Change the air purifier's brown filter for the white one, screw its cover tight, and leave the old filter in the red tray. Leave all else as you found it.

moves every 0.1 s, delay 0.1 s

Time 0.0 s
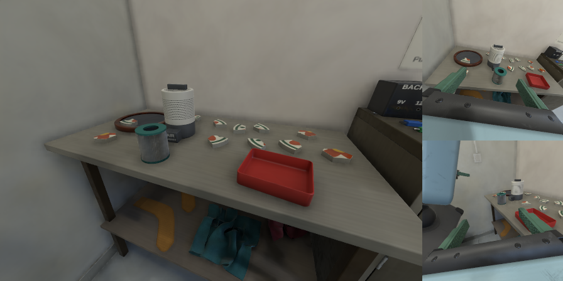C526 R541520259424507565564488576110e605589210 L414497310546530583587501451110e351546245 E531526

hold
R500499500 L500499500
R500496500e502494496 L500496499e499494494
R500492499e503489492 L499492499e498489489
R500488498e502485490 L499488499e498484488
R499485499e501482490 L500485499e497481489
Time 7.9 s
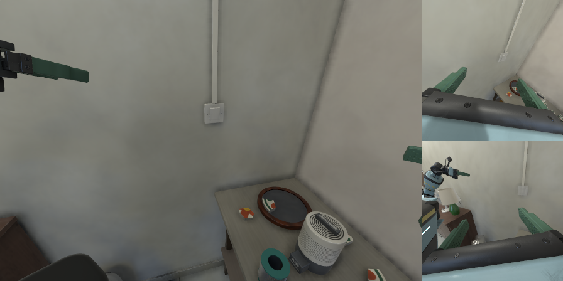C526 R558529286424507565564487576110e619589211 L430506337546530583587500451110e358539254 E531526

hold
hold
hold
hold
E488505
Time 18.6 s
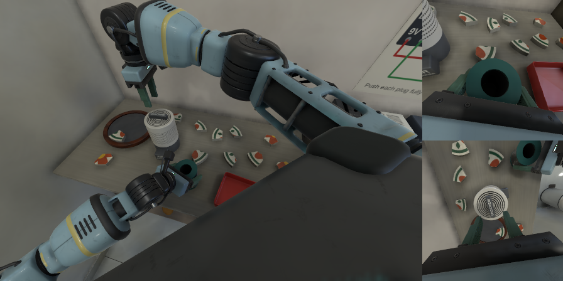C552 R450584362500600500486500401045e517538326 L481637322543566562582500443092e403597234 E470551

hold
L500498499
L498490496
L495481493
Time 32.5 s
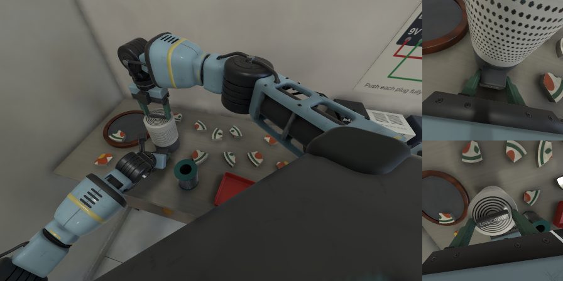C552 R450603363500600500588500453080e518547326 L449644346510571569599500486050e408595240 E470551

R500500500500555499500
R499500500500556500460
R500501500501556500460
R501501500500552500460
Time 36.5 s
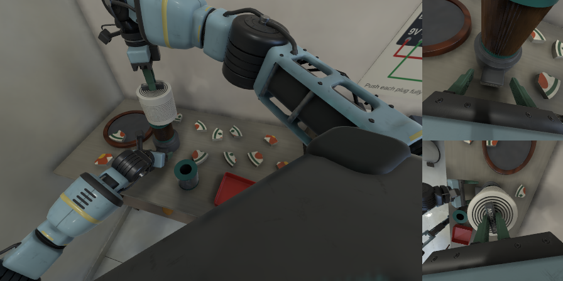C552 R457572367500600500487500599015e521531327 L448635343510572569599500486080e405593239 E470551

R545499527500506500500 L501457502503500499500e488485504
R547499528500506500500 L502456509504500499500
R547499528500506500500 L502456516505501499500
R545499527500506500500 L503458519506501499500
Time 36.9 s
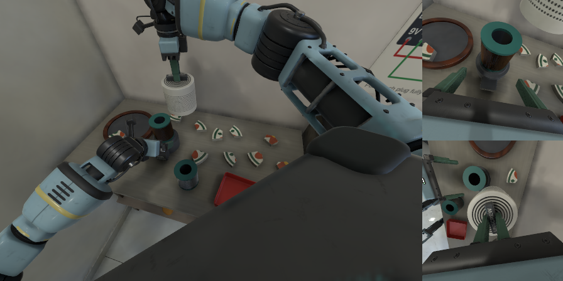C552 R477572379500600500495500600015e537531333 L449616347511568573599500485110e401587242 E470551

R536500521499505500500 L503464518505500500500
R525500514500503500500 L502474513504500500500
R512499507 L500486507
R503499502
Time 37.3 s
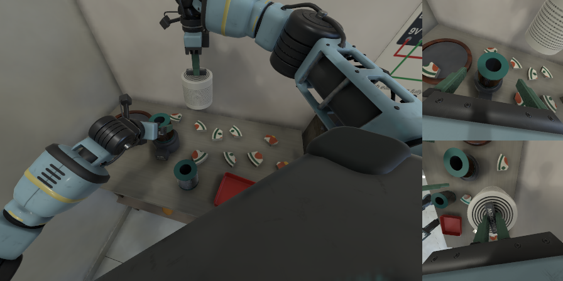C552 R488572386500600500500500600015e545532335 L449605352511563576599500485110e402583247 E470551

L500499500
hold
hold
hold
R500499500 L501508506
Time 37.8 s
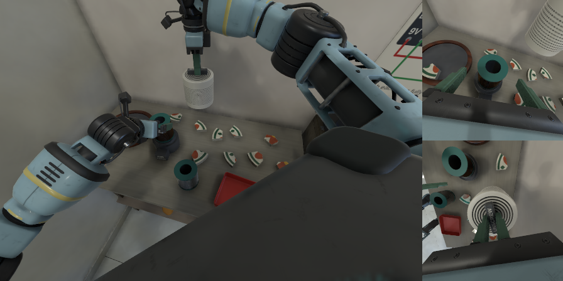C552 R488572386500600500500500600015e545532335 L450605353511563577599500485110e402582247 E470551

L501515514
L502519519
L503519520
L503519518
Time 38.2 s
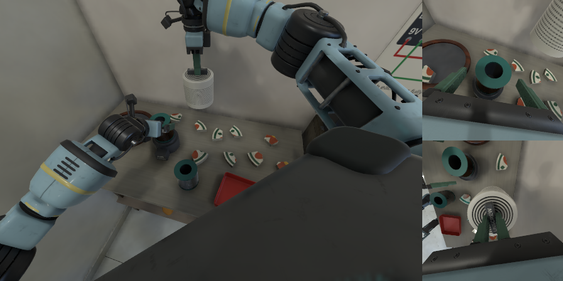C552 R488572386500600500500500600015e545532335 L451612360511563576599500485110e408584250 E470551

L503518517
L502516516
L502514514
L501508508
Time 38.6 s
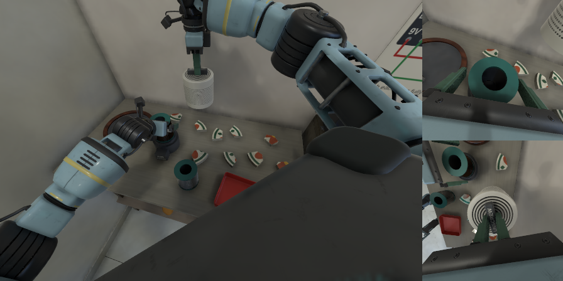C552 R488572386500600500500500600015e545532335 L452619367511563577599500485110e415584254 E470551

hold
L500500500
L500500500500500500460
L500500500500500500460
L500499500500500500460
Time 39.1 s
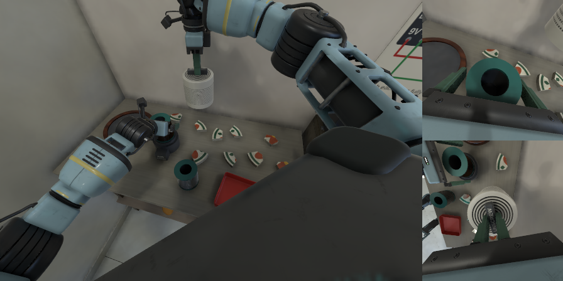C552 R488572386500600500500500600015e545532335 L452620368511563577599500485096e415584255 E470551

L500499500500500500460
L500500500500500500490
L500500500500500500490
L500500500500500500490
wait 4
L501491500
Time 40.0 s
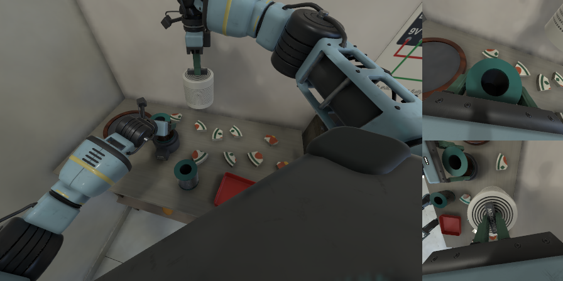C552 R488572386500600500500500600015e545532335 L452620368511563577599500485083e415584255 E470551

L501481499
L502472498500501500500e491487503
L506471495500503500500
L517478487500506500500
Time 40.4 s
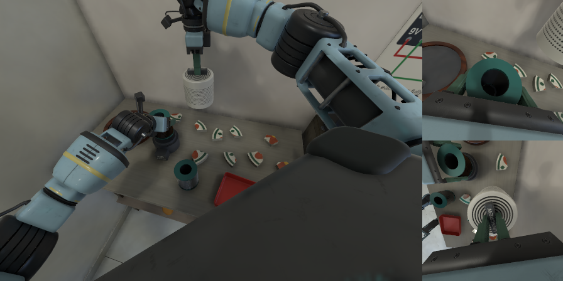C552 R488572386500600500500500600015e545532335 L452611367512563576599500484083e412580256 E470551

L529490478500510500500
L540497470500514500500
L546499464500517500500
L549500462500519500500
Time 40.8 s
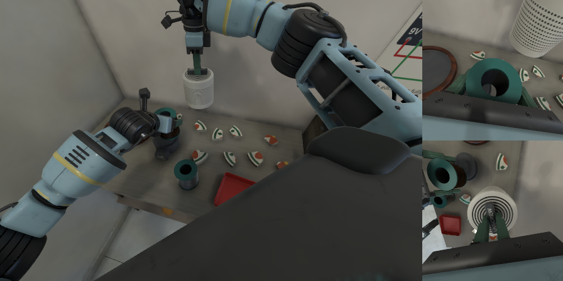C552 R488572386500600500500500600015e545532335 L466607357525563574595500468083e409582252 E470551

L550501461500519500500e497503496
L550501461499518500500
L550501461499518500500
L550502460499519500500
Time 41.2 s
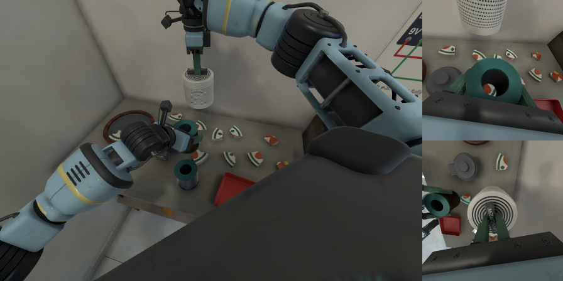C552 R488572386500600500500500600015e545532335 L487607340543563564583501444083e409584251 E470551

L549504461500518500500
L547508462500517499500e510505502
L545512463500516499500e512506503
L541515466500514500500e514508502
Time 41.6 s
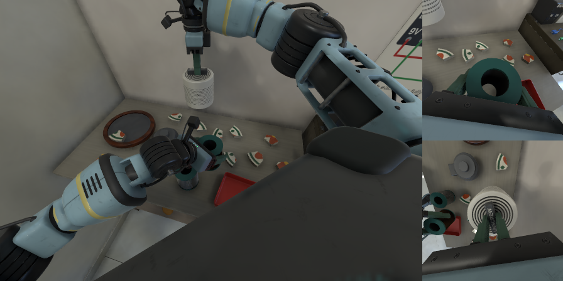C552 R488572386500600500500500600015e545532335 L508609323559563551565500424083e413586252 E470551

L538519469500512500500e515510501
L535520471500511500500e516511500
L532523473499510500500e516512499
L527521478499508500500
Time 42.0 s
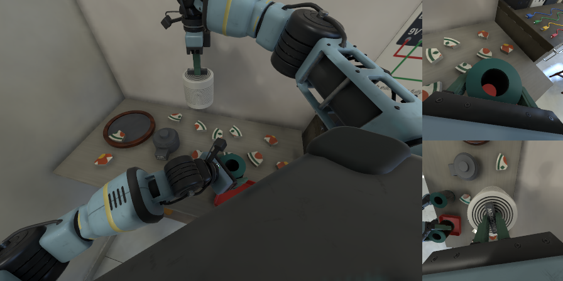C552 R488572386500600500500500600015e545532335 L524618309567563539551500414083e420591252 E470551

L520516483500506500500
L510509491
L503503497500501500500
hold
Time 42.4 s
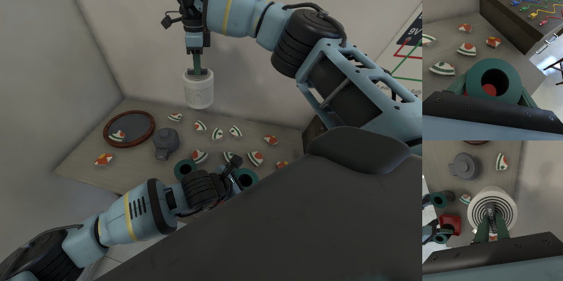C552 R488572386500600500500500600015e545532335 L531624303569563534544500410083e424594251 E470551

L500499500
L500501500
L500509500
L500519500
L499524500
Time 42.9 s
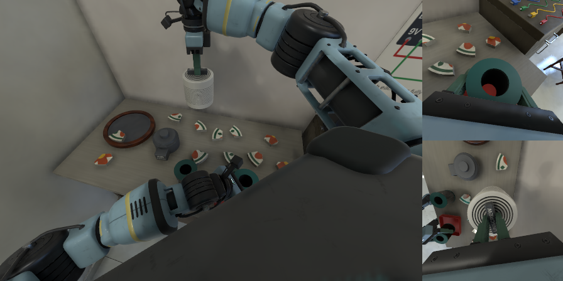C552 R488572386500600500500500600015e545532335 L531626303570563534544500410083e424595250 E470551

L499523500
L500518500
L500511500
L500505499
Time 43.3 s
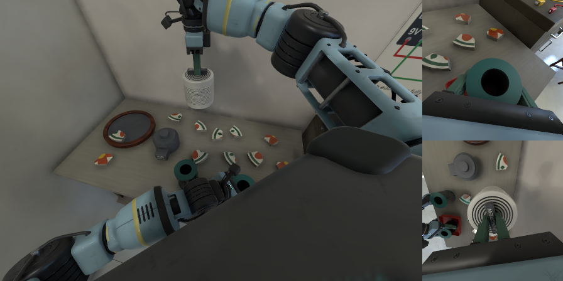C552 R488572386500600500500500600015e545532335 L531635304570563534544500410083e425598248 E470551

hold
hold
L500500500500500500500
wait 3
L500500500500500500528
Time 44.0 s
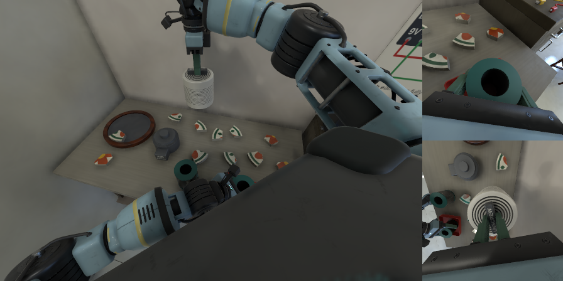C552 R488572386500600500500500600015e545532335 L531635304570563534544500410083e425598248 E470551

hold
hold
hold
L498497498
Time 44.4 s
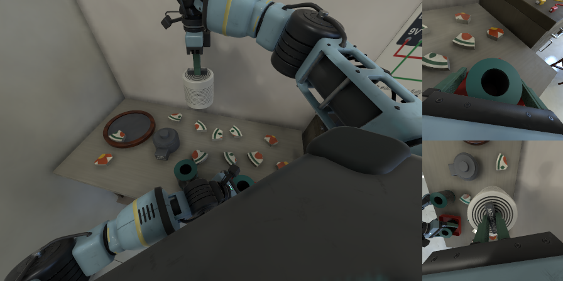C552 R488572386500600500500500600015e545532335 L531635304570563534544500410110e425598248 E470551

L492491495500500501500
L484484492
L477474489
L473469489
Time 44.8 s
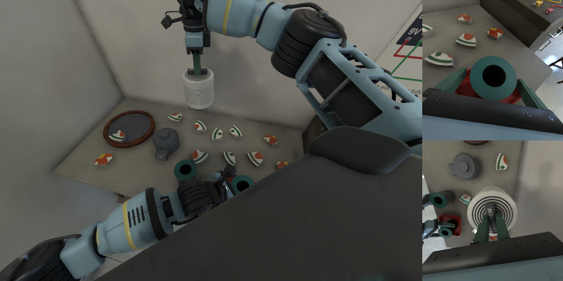C552 R488572386500600500500500600015e545532335 L525628300569563534544500410110e418596247 E470551

L469470492500497500500
L464477500499493500500e471488490
L458486510499489500500
L453494519499485501500
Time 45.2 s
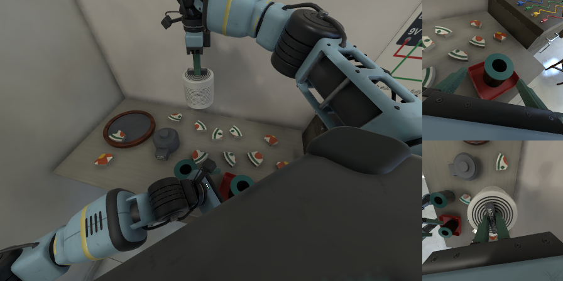C552 R488572386500600500500500600015e545532335 L509618301566564541553500415110e406592242 E470551

L451499522499483501500
L450501522500482501500
L450503522500482501500e483499483
L454504520499484501500
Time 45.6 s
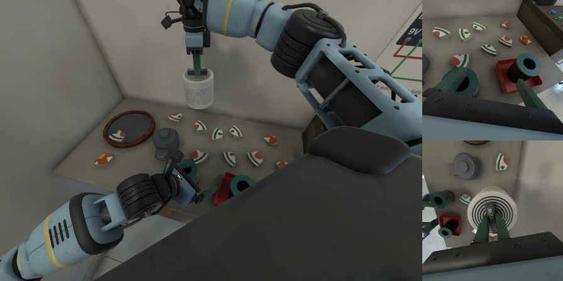C552 R488572386500600500500500600015e545532335 L488619310552565555573500432110e398592234 E470551

L463503517499487501500
L476502511500491500500
L489501505
hold
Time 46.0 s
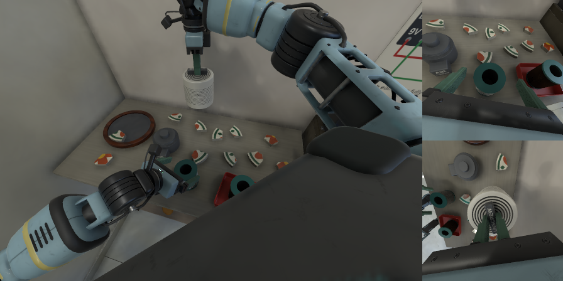C552 R488572386500600500500500600015e545532335 L477620315544566561582500442110e395591231 E470551

hold
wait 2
L502508503
L504516506
L506521508
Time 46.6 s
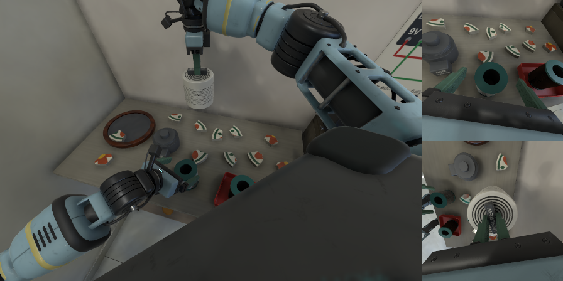C552 R488572386500600500500500600015e545532335 L478623316544566561582500442110e397593231 E470551

L506521509
L506522509
L506521508
L505519507e509504505
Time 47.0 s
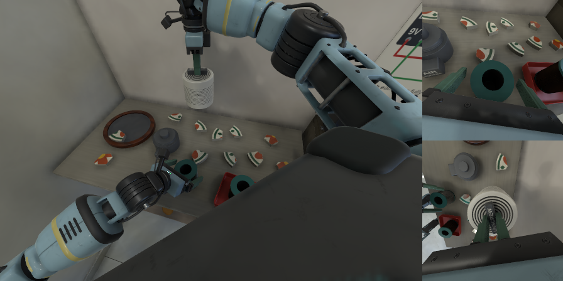C552 R488572386500600500500500600015e545532335 L480632320544566561582500442110e402597232 E470551

L505516506
L503509504
L501503501
hold
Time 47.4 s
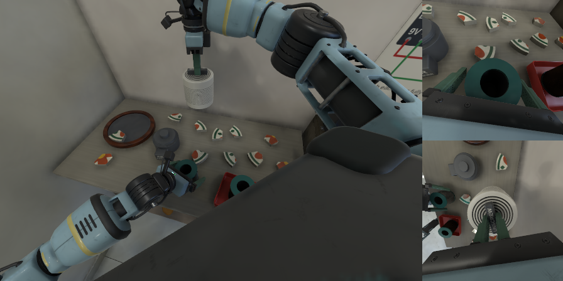C552 R488572386500600500500500600015e545532335 L482637322544566561582500442110e404598233 E470551

L499500500500500501460
L500500500500500501460
L500500500500500500460
L500500499500500500460
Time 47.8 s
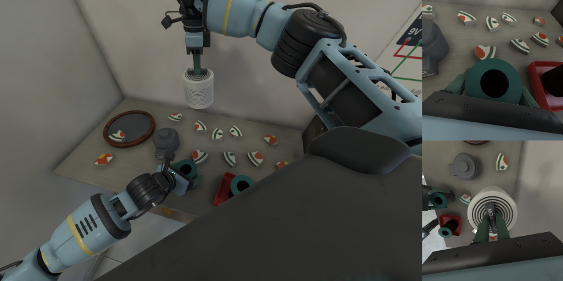C552 R488572386500600500500500600015e545532335 L482637322543566561581500442083e404597234 E470551

L500500499500500500490
L500500500500500500490
L500500500500500500490
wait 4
L500489500
L500476501
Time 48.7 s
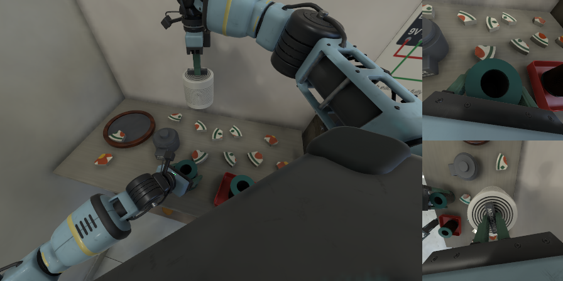C552 R488572386500600500500500600015e545532335 L482637322543566561582500442082e403597234 E470551

L497463505500498500500
L493457510500496500500
L486458521500491499500e497482517
L479464532500487499500
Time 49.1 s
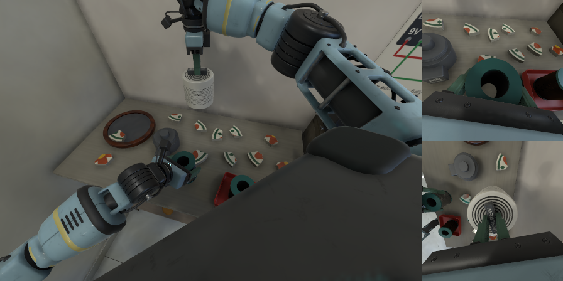C552 R488572386500600500500500600015e545532335 L479621325541566563584500446082e401591239 E470551

L473473541500484500500
L469481546500483500500
L468489547500484500500
L469494546501486500500
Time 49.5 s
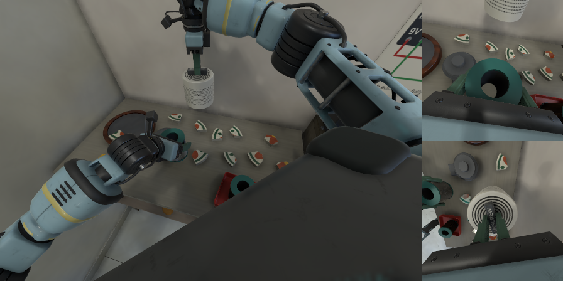C552 R488572386500600500500500600015e545532335 L467610343525566571594499467082e406586247 E470551

L470500545501489501500
L472505543500491501500
L477506535500493500500
L483505525501495500500
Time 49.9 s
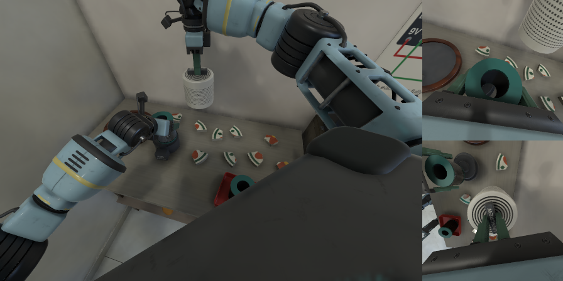C552 R488572386500600500500500600015e545532335 L455611363514567573598500482082e413581255 E470551

L490503513
hold
hold
hold
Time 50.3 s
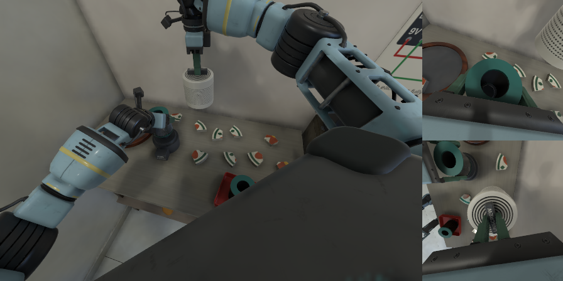C552 R488572386500600500500500600015e545532335 L452612368511566575599500485082e414580256 E470551

L500507500
L501512501
L501513501
L500509500
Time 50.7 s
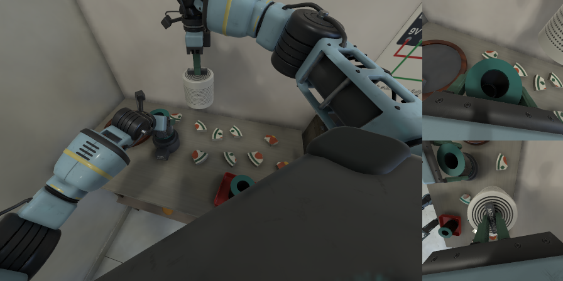C552 R488572386500600500500500600015e545532335 L452616368511566574599500485082e416582256 E470551

L499506499
hold
hold
hold
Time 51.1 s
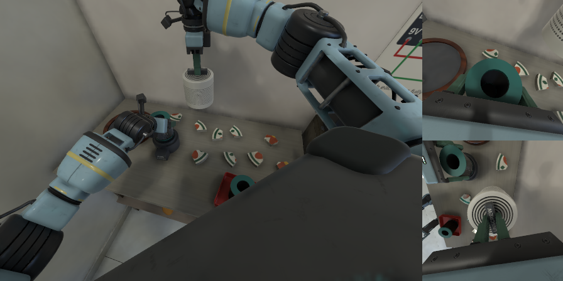C552 R488572386500600500500500600015e545532335 L452618368511566575599500485082e416583256 E470551

L501502500
L501505500
L501507500
L501506500
L501504500
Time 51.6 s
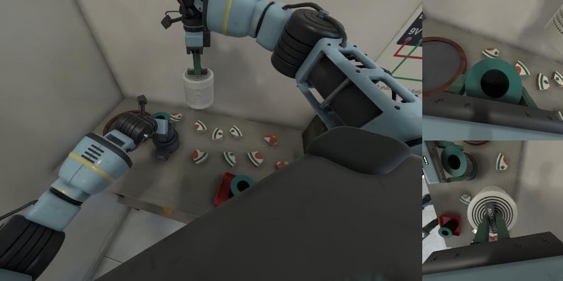C552 R488572386500600500500500600015e545532335 L452620368511566574599500485082e417583256 E470551

hold
hold
L500501500500500499528
hold
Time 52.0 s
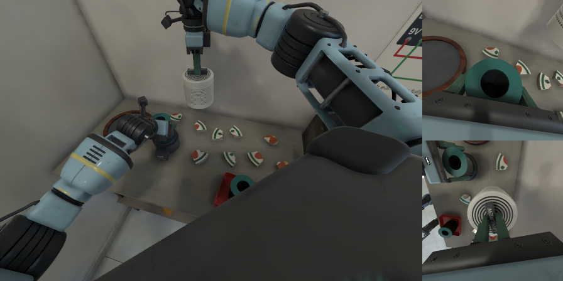C552 R488572386500600500500500600015e545532335 L452620368511566574599500485084e417584256 E470551

L500500500
Le498496501
R495499497 L499499494
R486500492 L497499485
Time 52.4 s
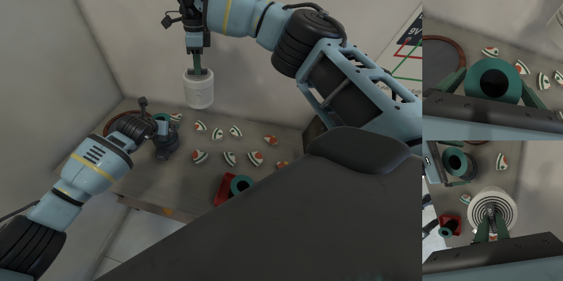C552 R488572386500600500500500600015e544532335 L452621368511566574599500485110e415583255 E470551

R475500484 L495500473
R464499478 L493497463
R457498474 L493499456499500500470
R455499473 L493501454497500501500
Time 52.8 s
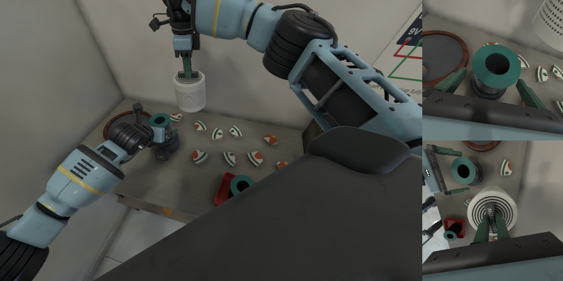C552 R476572378500600500500500600015e535532333 L450620355511566574599500485110e405588245 E470551

R456499473 L495505460495499501500
R456499474 L497508470494499501500
R461499477 L498507481495500501500
R470499482 L499504491497500500500
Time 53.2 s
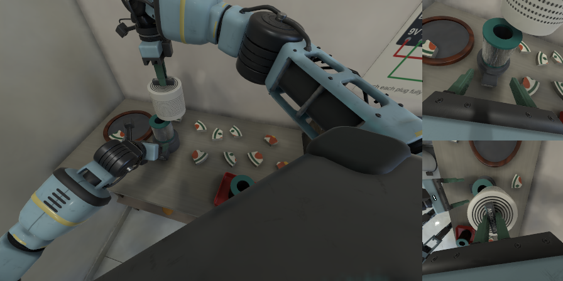C552 R457572367500600500500500600015e519531326 L448622339510571570599500486080e399590237 E470551

R482499489
R493499496
L501499501
hold
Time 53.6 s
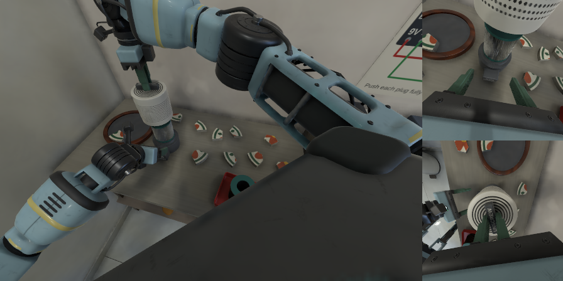C552 R450572363500600500500500600015e515531323 L448623338510572569599500486080e399590237 E470551

hold
hold
R500509499 L500509503
R500519500 L501519507
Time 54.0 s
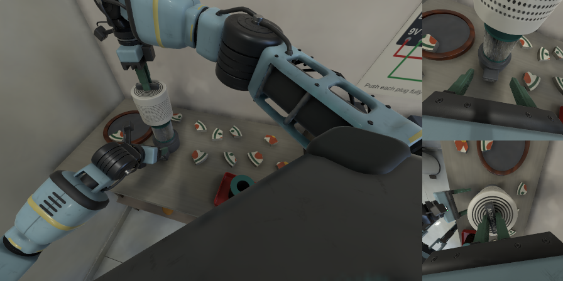C552 R450573363500600500500500600015e515531324 L448624339510572569599500486080e400591237 E470551

R500528501 L502527510
R500531500 L501528511
R500534499 L501529509
R500533499 L501526509
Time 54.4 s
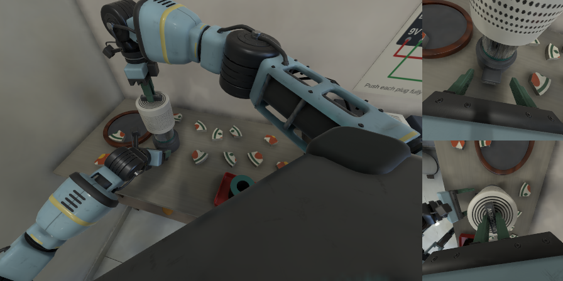C552 R450587363500600500500500600015e517538325 L448636343510572569599500486080e405594238 E470551

R501530500 L502522508
R501526500 L502519507500500500460e507501505
R500519500 L501511504500500500460e503499504
R500512499 L499503501500500500460e501500501
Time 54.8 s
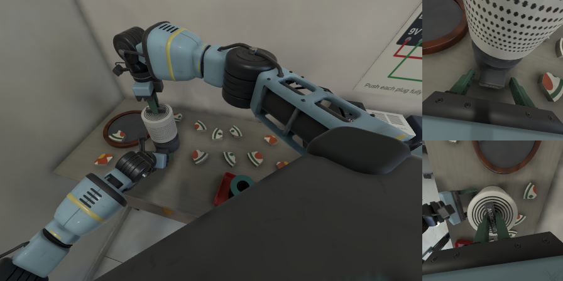C552 R450598363500600500500500600015e518544326 L449644346510572569599500486062e408595240 E470551

R499508499 L500500499500500500460
R500508500 L500500499500500500460
L500500499500500500490
L500500499500500500490
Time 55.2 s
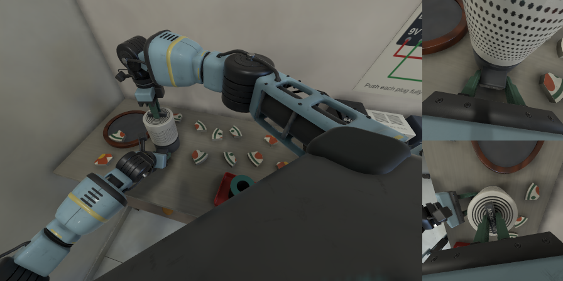C552 R450602363500600500500500600015e518546326 L449644346510572569599500486050e408596240 E470551

L500500499500500500490
hold
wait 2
R500501499
R500502499500504500500
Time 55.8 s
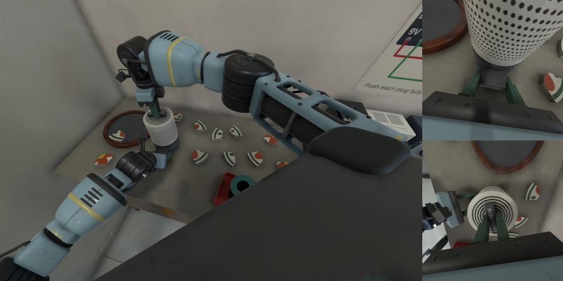C552 R450602363500600500500500600015e518546326 L449644346510572569599500486050e408596240 E470551

R500502500500522500500
R500501500500541500500
R500501500500551500500
R499500500500553499500
